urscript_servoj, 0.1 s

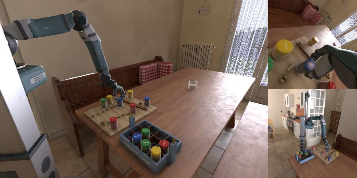R joints 50 69 97 -23 -9, 433 -426 820, -6 -7 -100, 74 -68 0, 39, tips 15 19 124, 24 74 125, 6 73 125. Torso joints 793. Base. Camera -525 -482 1303, 92 -6 -39, -7 -100 -2
servoj([0.8683, 1.2020, 1.6944, -0.4066, -0.1573])
rq_move(150)
set_thumb([0.015, 0.019, 0.124])
set_index([0.024, 0.074, 0.125])
set_middle([0.006, 0.073, 0.125])
set_torso([0.793])
set_base([0.000, 0.000, 0.0000])

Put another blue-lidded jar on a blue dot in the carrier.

servoj([0.8697, 1.1343, 1.7414, -0.3866, -0.1585])
rq_move(190)
set_thumb([0.016, 0.032, 0.122])
set_index([0.024, 0.066, 0.124])
set_middle([0.006, 0.067, 0.123])
set_base([0.000, 0.000, 0.0005])
